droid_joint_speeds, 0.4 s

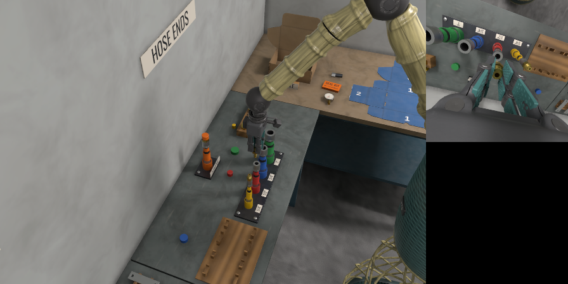R joints 148 6 8 110 -14 -39 23, 700 -197 279, 0 0 -100, 14 99 0, 17. Torso joints 713. Base. Camera 555 838 1388, 20 -66 -72, -97 -25 -4

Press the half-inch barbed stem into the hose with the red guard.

[-0.03, -0.01, 0.00, 0.01, 0.00, 0.02, 0.00, 1.00, 0.000, 0.000, 0.000, 0.000]
